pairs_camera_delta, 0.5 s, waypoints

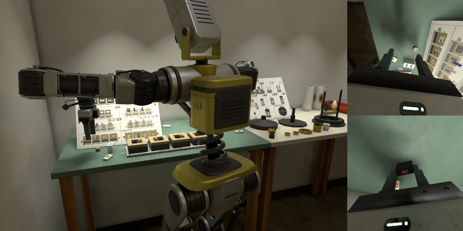R 160 20 1388, 1 97 26, -68 20 -70, 44. L -366 84 977, 2 97 26, -6 -26 96, 59. Base. Camera 429, -2 -97 -26

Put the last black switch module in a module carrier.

R: position x=-2 y=-22 z=-7 grip=-11 | L: position x=+0 y=+0 z=+0 | base forward=+0 left=+0 turn_left=+0.0
